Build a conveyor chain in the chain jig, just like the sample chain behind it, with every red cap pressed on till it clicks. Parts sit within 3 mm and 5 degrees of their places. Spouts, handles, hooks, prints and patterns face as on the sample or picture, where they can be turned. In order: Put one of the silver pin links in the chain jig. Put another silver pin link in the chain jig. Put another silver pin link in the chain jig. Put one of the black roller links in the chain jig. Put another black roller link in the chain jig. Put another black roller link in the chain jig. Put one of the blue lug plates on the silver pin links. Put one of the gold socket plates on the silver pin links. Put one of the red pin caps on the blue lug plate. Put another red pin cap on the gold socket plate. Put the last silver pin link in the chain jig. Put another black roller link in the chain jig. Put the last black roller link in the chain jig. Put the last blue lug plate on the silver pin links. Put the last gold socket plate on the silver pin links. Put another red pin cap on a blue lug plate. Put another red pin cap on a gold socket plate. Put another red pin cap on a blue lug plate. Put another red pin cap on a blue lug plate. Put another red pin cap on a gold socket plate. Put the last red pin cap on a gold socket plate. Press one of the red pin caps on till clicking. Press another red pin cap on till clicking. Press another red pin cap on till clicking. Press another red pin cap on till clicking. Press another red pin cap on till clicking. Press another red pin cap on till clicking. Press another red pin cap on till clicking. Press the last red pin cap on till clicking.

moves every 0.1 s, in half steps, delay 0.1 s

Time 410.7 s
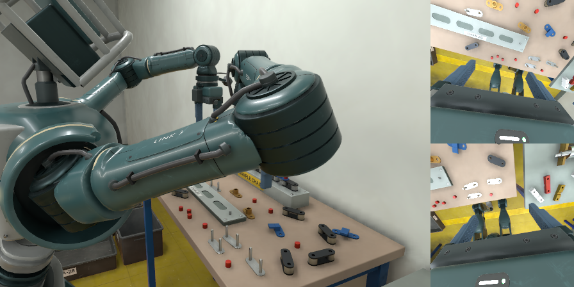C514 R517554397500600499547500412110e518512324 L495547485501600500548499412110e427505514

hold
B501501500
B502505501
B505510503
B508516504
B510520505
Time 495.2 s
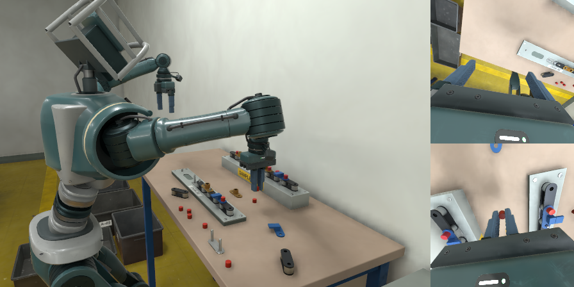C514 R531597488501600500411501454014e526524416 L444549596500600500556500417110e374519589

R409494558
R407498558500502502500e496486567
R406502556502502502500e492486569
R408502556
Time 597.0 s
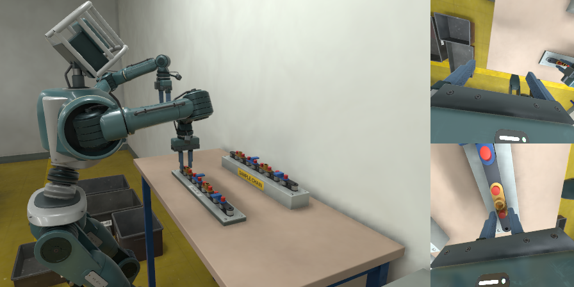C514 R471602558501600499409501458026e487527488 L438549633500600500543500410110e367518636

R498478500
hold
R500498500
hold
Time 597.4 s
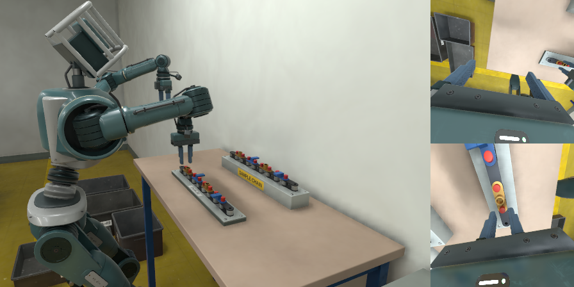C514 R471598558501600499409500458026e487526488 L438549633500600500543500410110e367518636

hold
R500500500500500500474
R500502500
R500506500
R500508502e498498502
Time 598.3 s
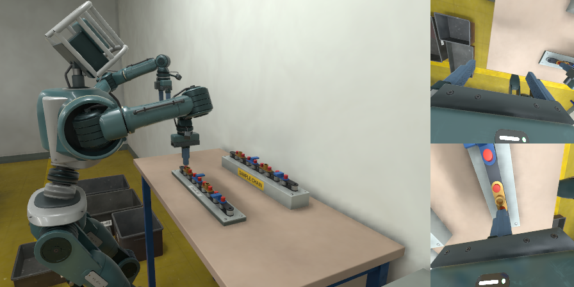C514 R471600558500600499409500458000e486526488 L438549633500600500543500410110e367518636

R500530500
R500534500
R500536500
R500530498
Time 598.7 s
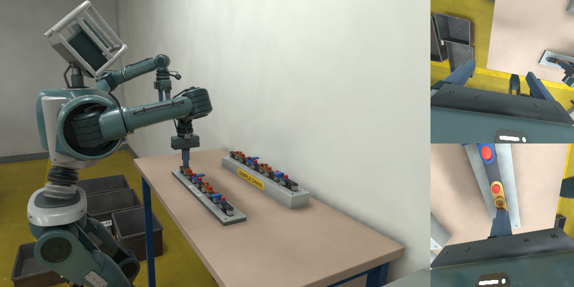C514 R471602558501600500409501458000e486527489 L437548632501600500543500410110e367518636

R500506498
R503482492
R517476464
R529480437
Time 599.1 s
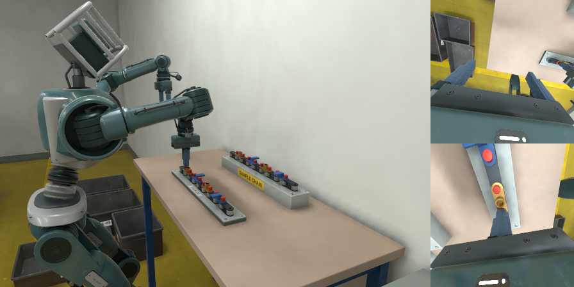C514 R472599555500600499409500458000e487525485 L438549633500600500543500410110e367518636

R525498442
R517510464
R507518485
R502522496
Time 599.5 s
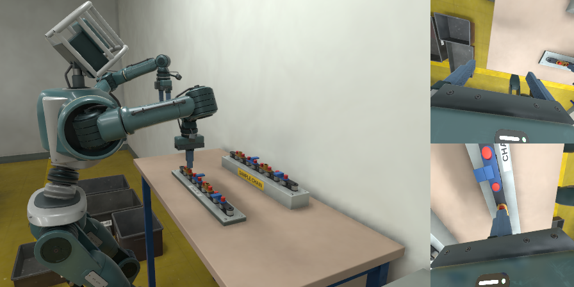C514 R476600547500600500409500458000e490525477 L438549633500600500543500410110e367518636

R500528500
R500534500
R498534500
R498530500
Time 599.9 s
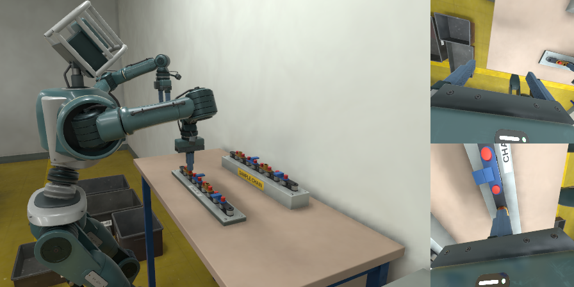C514 R476602547501600500409501458000e490526477 L437548632501600500543500410110e367518636

R498506500
R501482494
R515474467
R529480439
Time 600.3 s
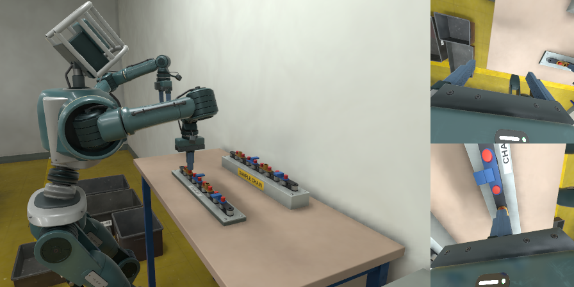C514 R477599544500600499409500458000e491525474 L438549633500600500543500410110e367518636

R527500442e507490443
R517510464
R507516485
R502522496
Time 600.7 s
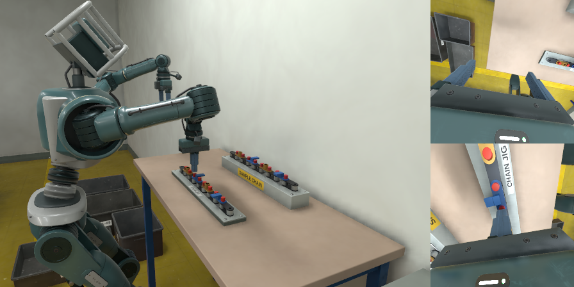C514 R481600535500600499409500458000e492524465 L438549633500600500543500410110e367518636

R500530500
R500534500
R500536498
R500530498
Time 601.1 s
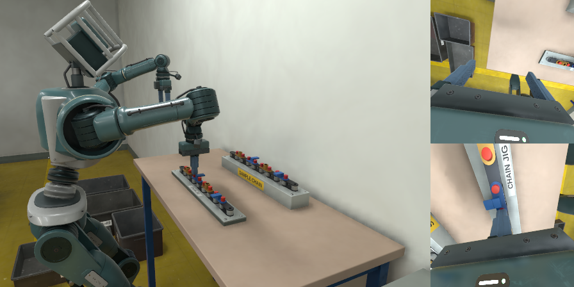C514 R481602535501600500409501458000e492525465 L437548632501600500543500410110e367518636

R500506498
R503482494
R517474464
R529480439
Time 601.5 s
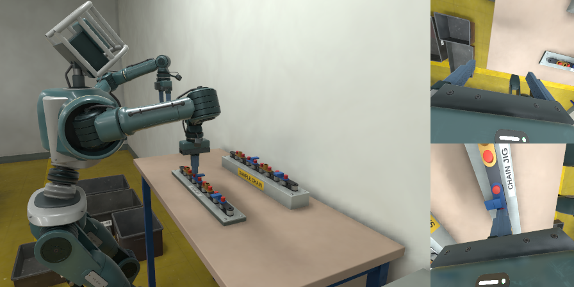C514 R482600534500600499409499458000e492525465 L438549633500600500543500410110e367518637

R527500442
R517510464
R507516485
R502520496
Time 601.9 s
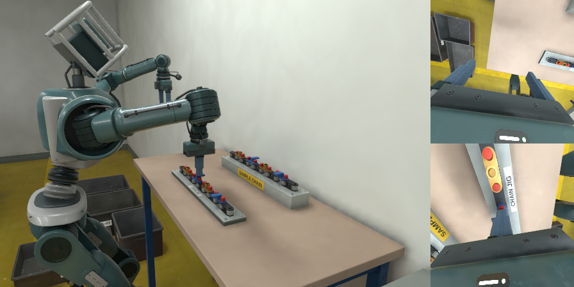C514 R486600524499600500409499458000e492525453 L438549633500600500543500410110e367518636

R500530500
R500534500
R500536500
R500530500
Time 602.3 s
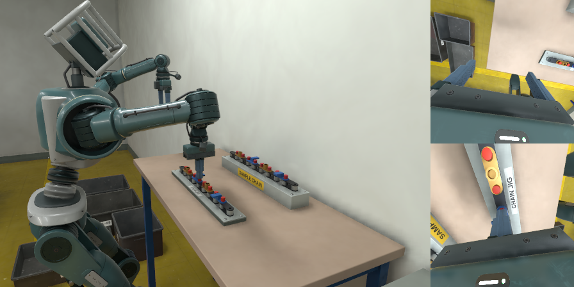C514 R486602524501600500409501458000e492526453 L437548633501600500543500410110e367518636

R500506498e498494504
R501482494
R515474467
R529480439
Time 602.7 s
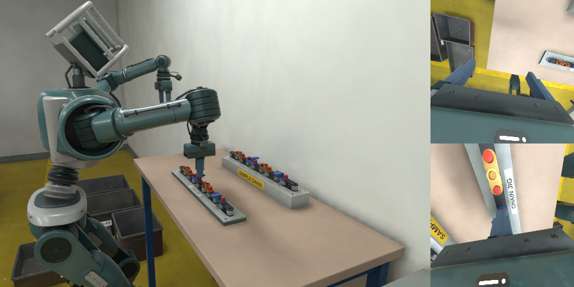C514 R487599522500600499409499458000e492524450 L438549633500600500543500410110e367518636

R527500442
R517512464
R507516485
R502520496
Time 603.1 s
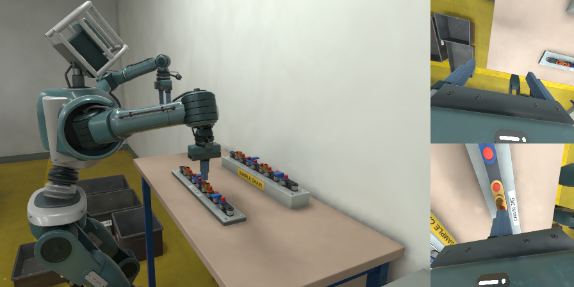C514 R491600513499600500409499458000e491525441 L438549633500600500543500410110e367518636

R500528500
R500534500
R500536498
hold
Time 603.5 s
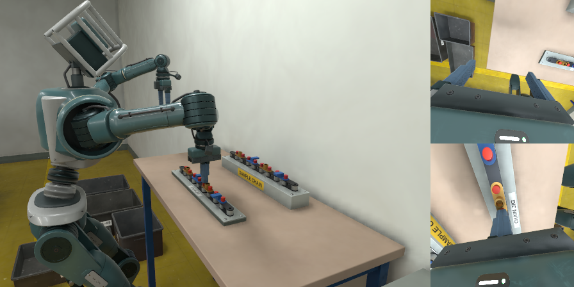C514 R491602513501600500409501458000e491526441 L437548633501600500543500410110e367518636

hold
hold
hold
R500506500
R503482494
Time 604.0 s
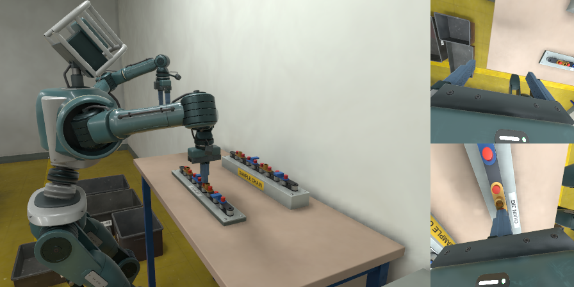C514 R491602513500600500409500458000e491526441 L437549633501600500543500410110e367518637

R517474466
R527478440e481492437
R525500442e481496443
R517512464e489504469
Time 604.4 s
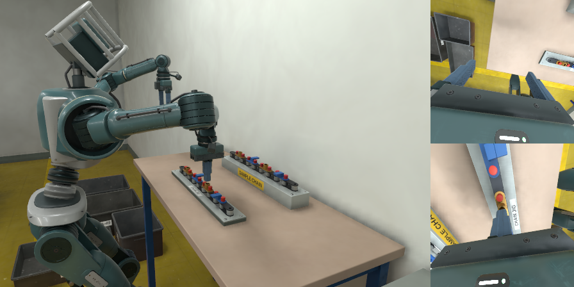C514 R495598504499600500409499458000e488525432 L438548633500600500543500410110e367518636

R507518485
R502520496
R500528500
R500534500
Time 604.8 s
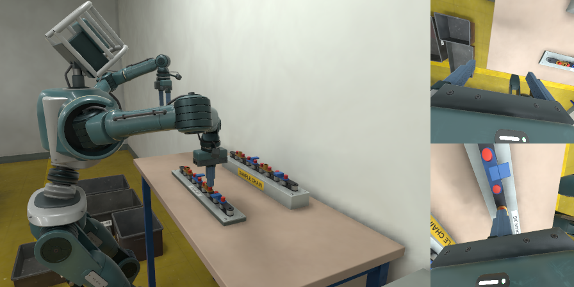C514 R496601501499600500409499458000e488527430 L438548633500600500543500410110e367518636

R500534500
R500530500
R500506500
R501480494
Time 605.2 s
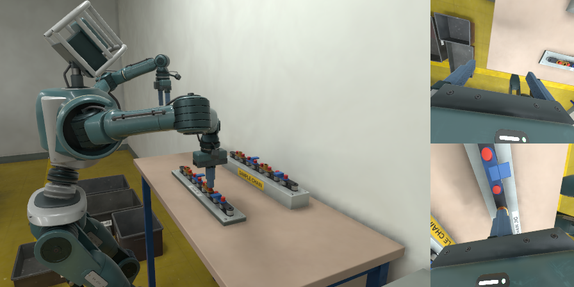C514 R496602501500600500409500458000e488527430 L437549633501600500543500410110e367518636

R517474466
R529480439
R525500442
R517512462
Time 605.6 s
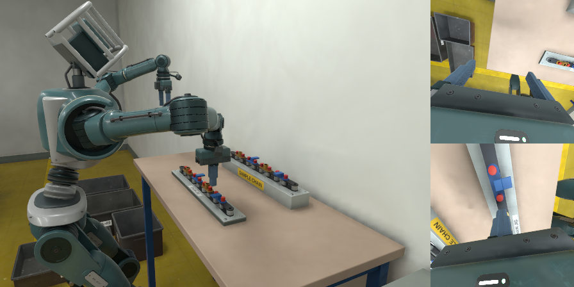C514 R500598493499600500409499458000e483528421 L438549633500600500543500410110e367518636

R507518485
R502520496e500498500
R500528500
R500534502
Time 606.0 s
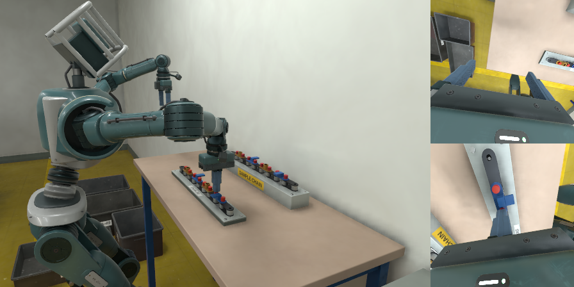C514 R501601490499600500409499458000e483528421 L438549633500600500543500410110e367518636

R500536500
R498530498
R500506498
R501480494
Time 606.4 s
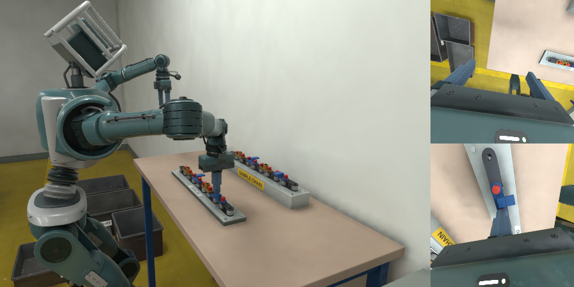C514 R501602490500600500409500458000e483528421 L437549633501600500543500410110e367518636

R517474466
R527480440
R527500442
R517512464
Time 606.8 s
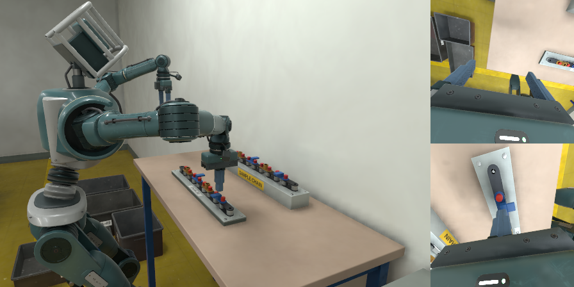C514 R505598482499600500409499458000e478530413 L438549633500600500543500410110e367518636

R507518485
R502520496
R502528500500500498500
R500534502
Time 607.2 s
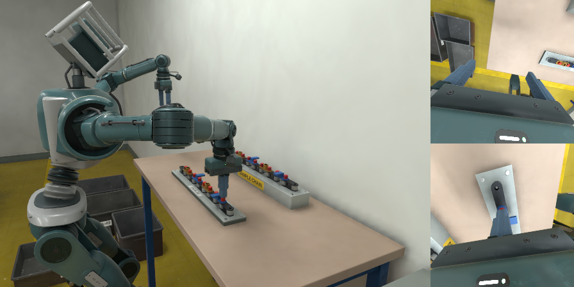C514 R507602479499600500409499458000e478531412 L438549633500600500543500410110e367518636

R498536500
R500530500
R500504500e500494502
R500476500e496486496
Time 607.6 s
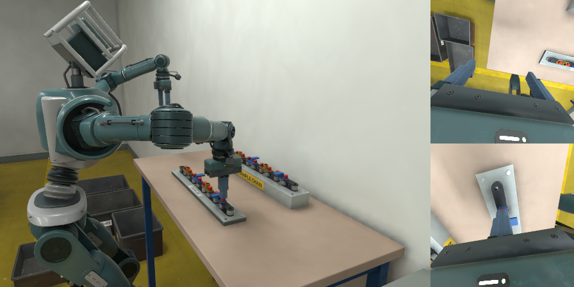C514 R507602479500600500409500458000e478531412 L437549633501600500543500410110e367518636

R500450500e494482497
R498436500
R498458500
hold
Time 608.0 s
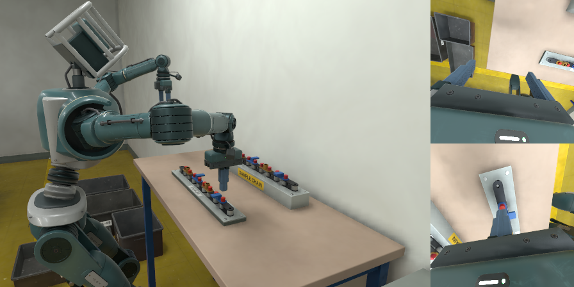C514 R507592479500600500409500458000e477528411 L438549633500600500543500410110e367518636

R502498500
hold
R500496500500500500540
R496476498500500500540
